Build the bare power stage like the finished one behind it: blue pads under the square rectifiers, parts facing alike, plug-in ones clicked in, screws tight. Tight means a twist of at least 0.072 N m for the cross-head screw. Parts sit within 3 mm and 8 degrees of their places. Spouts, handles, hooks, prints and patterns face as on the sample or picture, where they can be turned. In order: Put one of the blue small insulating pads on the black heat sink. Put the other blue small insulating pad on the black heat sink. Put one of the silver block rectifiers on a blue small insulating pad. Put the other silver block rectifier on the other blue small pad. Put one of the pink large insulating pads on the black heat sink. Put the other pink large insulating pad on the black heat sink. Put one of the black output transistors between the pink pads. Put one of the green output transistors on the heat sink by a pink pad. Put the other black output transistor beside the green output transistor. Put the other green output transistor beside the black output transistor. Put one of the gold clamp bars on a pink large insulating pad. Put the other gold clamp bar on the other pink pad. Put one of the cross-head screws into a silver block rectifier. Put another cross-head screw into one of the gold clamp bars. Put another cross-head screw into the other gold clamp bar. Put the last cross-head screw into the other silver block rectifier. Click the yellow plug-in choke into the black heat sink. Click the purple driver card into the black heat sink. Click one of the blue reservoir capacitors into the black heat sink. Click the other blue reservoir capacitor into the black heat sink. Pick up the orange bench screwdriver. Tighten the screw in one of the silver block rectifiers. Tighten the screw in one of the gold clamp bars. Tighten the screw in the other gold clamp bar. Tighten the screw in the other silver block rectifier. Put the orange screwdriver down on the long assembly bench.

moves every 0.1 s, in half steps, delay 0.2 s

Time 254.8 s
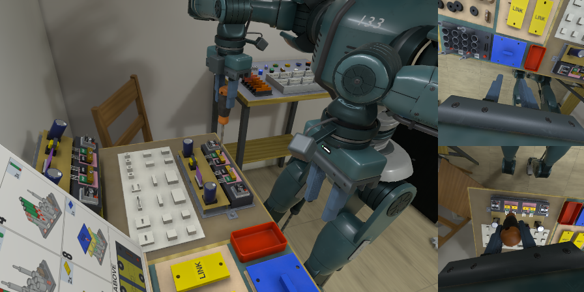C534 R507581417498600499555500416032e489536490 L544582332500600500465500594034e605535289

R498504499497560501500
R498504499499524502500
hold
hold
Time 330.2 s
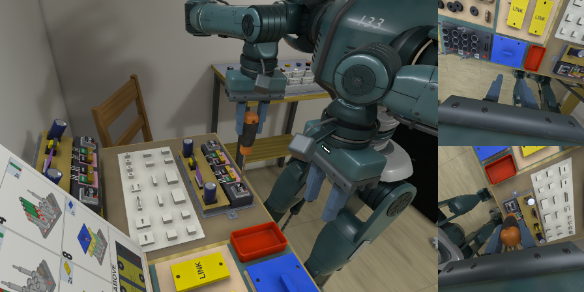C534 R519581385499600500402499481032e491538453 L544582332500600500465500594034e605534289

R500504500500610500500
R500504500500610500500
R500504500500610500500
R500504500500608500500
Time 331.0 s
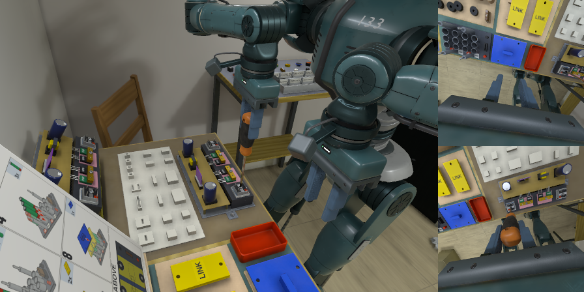C534 R520581385500600500477500597032e491538453 L544582332500600500465500594034e605534289

R500504500500610500500
R500504500500608500500
R500504500500608500500
R500504500500610500500
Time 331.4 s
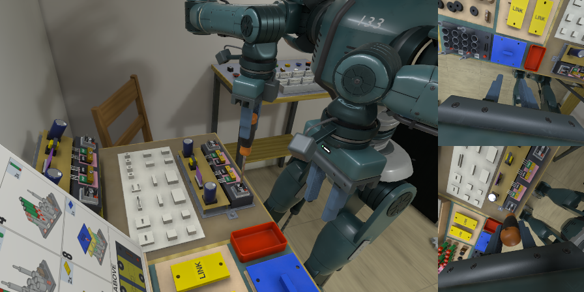C534 R519581385500600499557501583032e490537453 L544582332500600500465500594034e605534289

R500504500500608500500
R500504500500608500500
R498504499500610500500
R500504500500608500500
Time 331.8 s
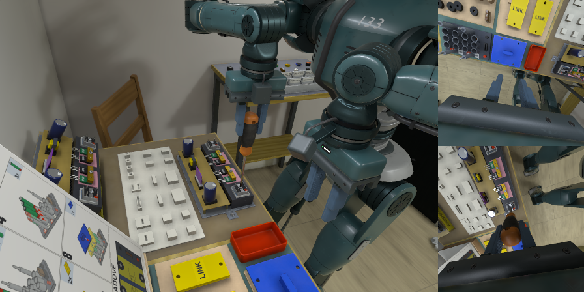C534 R519582385499600499599501516032e490537453 L544582332500600500465500594034e605534289

R500504500500608500500
R499504502500610500500
R499504502500608500500
R500504500500608500500
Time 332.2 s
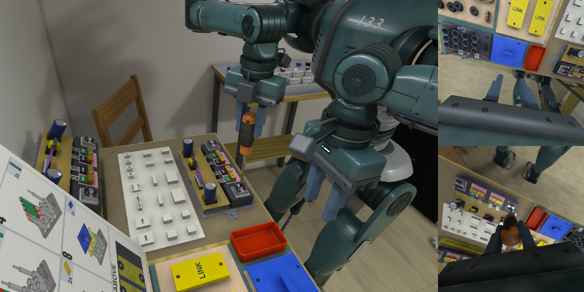C534 R519582385499600499579500438032e490536453 L544582332500600500465500594034e605534289

R500504500500600500500
R500500500500558500500
R500496500500506500500
R500494500500452500500
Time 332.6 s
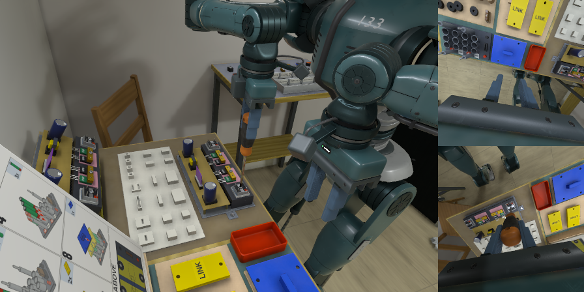C534 R519582385498600499511499401032e490535453 L544582332500600500465500594034e605534289

R500496500500412500500
R500498500500396500500
R500500500500396500500
R500500500500394500500
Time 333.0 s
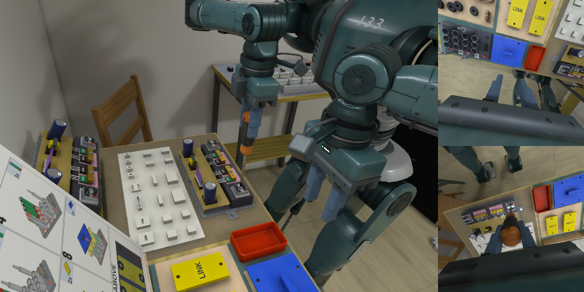C534 R519581385499600499539500408032e490535453 L544582332501600500465500594034e605534289

R501500498500394500500
R501500498500394500500
R500500500500394500500
R500500500500392500500
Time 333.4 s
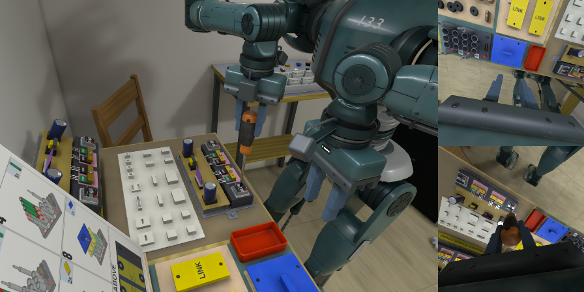C534 R519581385499600499593500464032e490536453 L544582332500600500465500594034e605534289

R502500501500392500500
R502498501500392500500
R500498500500394500500
R500500500500394500500
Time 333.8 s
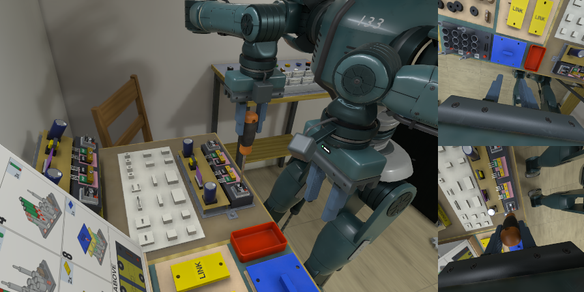C534 R519581385500600499590501543032e490537453 L544582332500600500465500594034e605534289

R500500500500392500500
R500500500500392500500
R499500502500394500500
R499500502500396500500
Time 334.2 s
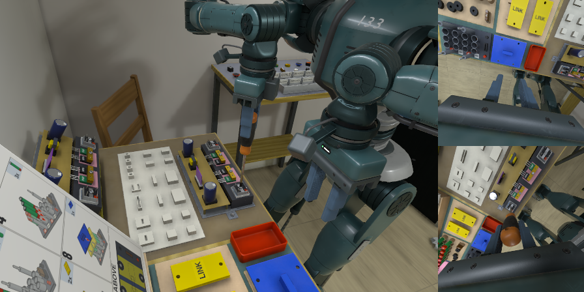C534 R519581385500600499531501595032e490537453 L544582332501600500465500594034e605534289

R500500500500392500500
R500500500500392500500
R500498500502392501500
R499498502502394501500
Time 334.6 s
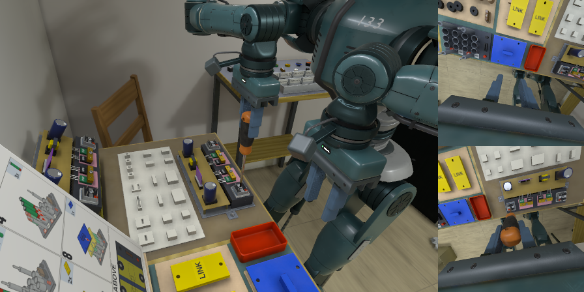C534 R519581385500600499453501588032e490538453 L544582332501600500465500594034e605534289

R500500500500394500500
R500500500500394500500
R500500500500400500500
R500504500500438500500
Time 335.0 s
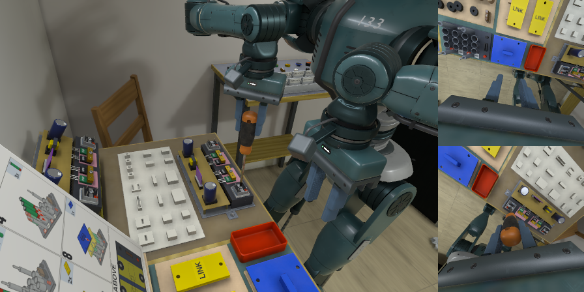C534 R519581385500600500404499527032e491538453 L544582332500600500465500594034e605534289

R500508500500486500500
R500508500500540500500
R499506502500580500500
R500504500500598500500
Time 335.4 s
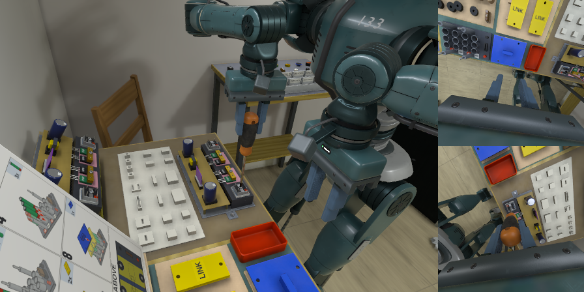C534 R519581385499600500402499481032e491538452 L544582332500600500465500594034e605534289

R500504500500604500500
R500504500500604500500
R500504500500604500500
R500504500500604500500
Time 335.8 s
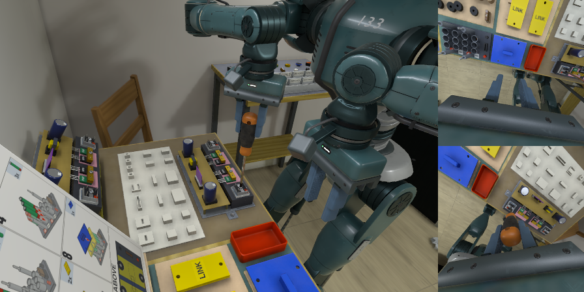C534 R519582385499600500411499546032e491538453 L544582332500600500465500594034e605534289

R500504500500602500500
R500504500500604500500
R500504500500604500500
R500504500500604500500
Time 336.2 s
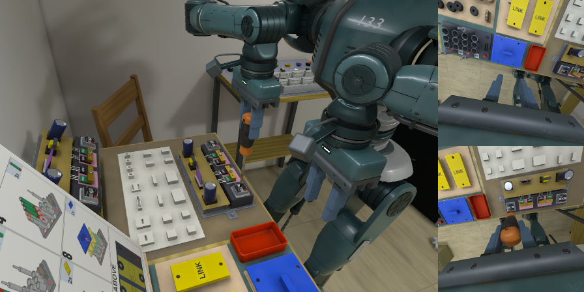C534 R520582385500600500468500595032e491538453 L544582332500600500465500594034e605534289

R498504499500602500500e499510502
R498504499500604500500
R500504500500604500500
R500504500498602499500
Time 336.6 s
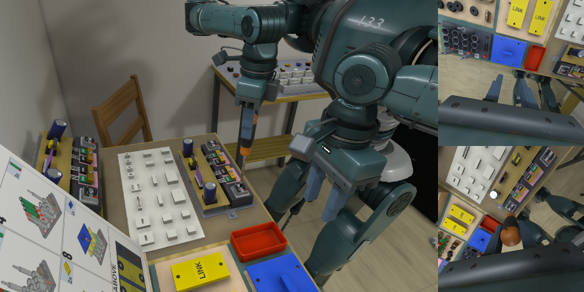C534 R519582385500600499543501590032e490538453 L544583332500600500465500594034e605534289

R499504502498604499500
R498504499500604500500
R498504499500604500500
R500504500500606500500
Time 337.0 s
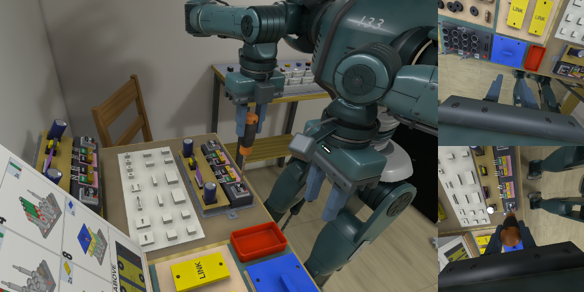C534 R519582385499600498594501534032e490539453 L544582332500600500465500594034e605534289

R500504500500604500500
R498504499500604500500
R498504499500606500500
R498504499500606500500
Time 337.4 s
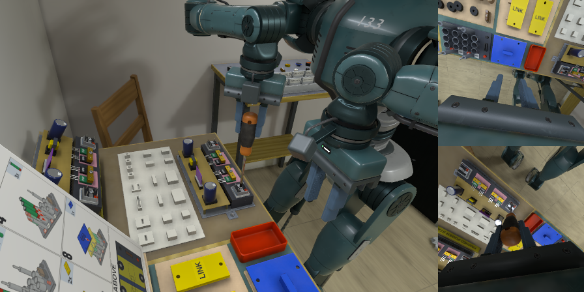C534 R519582385499600498592501460032e490538453 L544582332500600500465500594034e605534289

R500504500500600500500
R500504500500566500500
hold
R498504499500510500500
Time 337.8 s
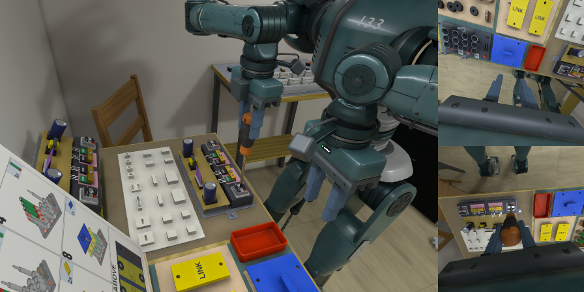C534 R519582385498600499541500409032e490538453 L544582332500600500465500594034e605534289

hold
R498504499500504500500
R498502499500494500500
R498500499500480500500
R500492500500476500500
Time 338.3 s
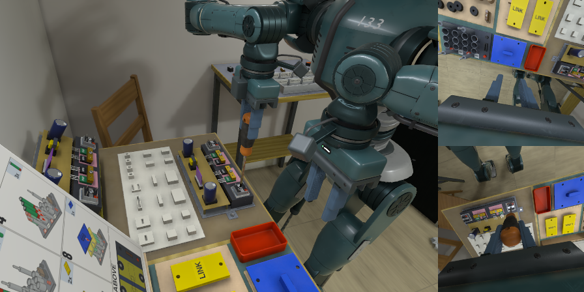C534 R519582385498600499533500405032e490538453 L544582332500600500465500594034e605534289

R500482500500480500500
R497474501498488499500
R492470504496496499500
R472468508486496498500
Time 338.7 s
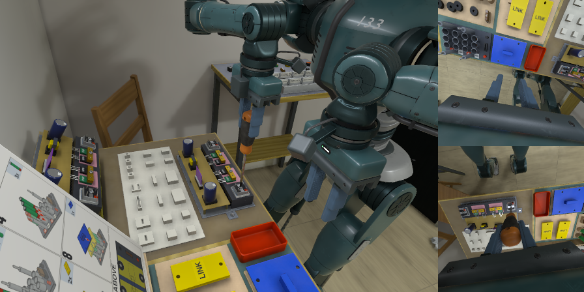C534 R519580385499600499546500411032e490537453 L544582332501600500465500594034e605534289

R453470515477492495500
R443476520470490495500
R439484520468490496500
R441492521466490500500
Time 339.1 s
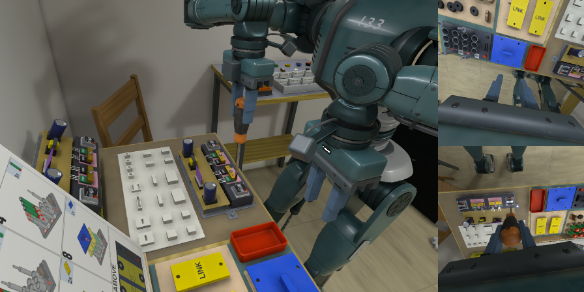C534 R514573387501599489551490414032e489536461 L544582332500600500465500594034e605534289

R445494522466490502500
R448496523465492506500
R453498523466494508500
R455500523465494510500
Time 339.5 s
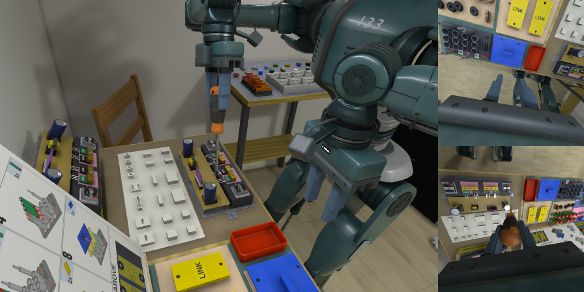C534 R500571392503593464557469424032e488543482 L544582332500600500465500594034e605534289

R457504524467496512500
R458506526468498515500
R462508528469500517500
R466512529471502520500
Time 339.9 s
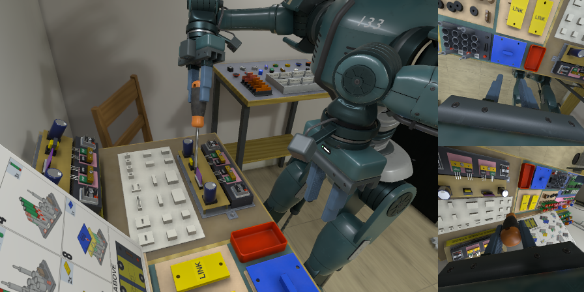C534 R490571397498581441563456437032e494550501 L544582332500600500465500594034e605534289

R469514530472504523500
R474516529474506523500
R475518532476508524500
R476522534477510526500
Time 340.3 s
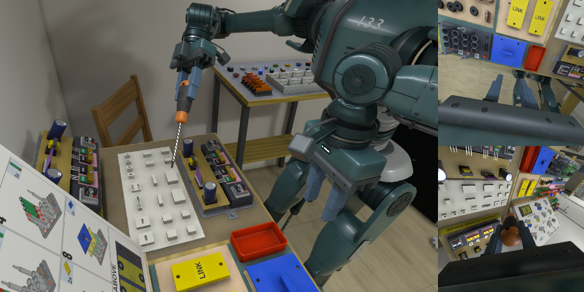C534 R483573404486564425570453446032e503555517 L544582332500600500465500594034e605534289

R482524536479512527500
R486528538481514526500
R490530537485514527500
R495526528489512522500
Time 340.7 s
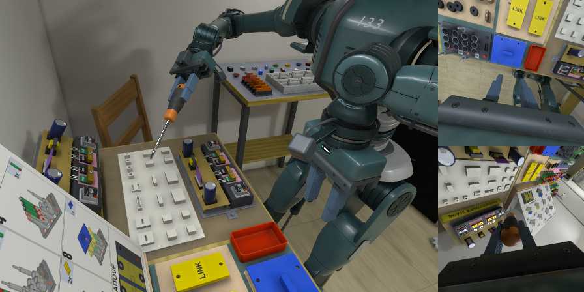C534 R478578412469546417575459449032e515557529 L544582332500600500465500594034e605534289

R498516518493510515500
R497514516496510511500
R500514513494508511500e532536506
R500516515494508513500e549562503
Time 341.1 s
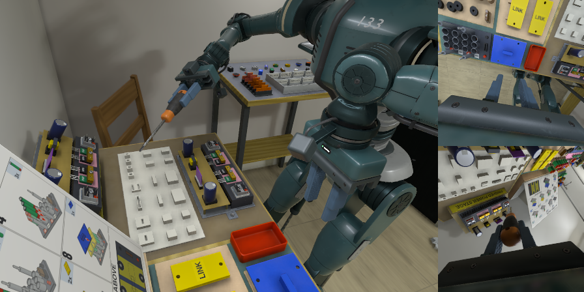C534 R477583418455533417577467445032e524561535 L544582332500600500465500594034e605534289

R500520521496510513500e573586496
R500524525498514514500e590594489
R502524528498516514500e597590480
R503532530497518516500e620594465
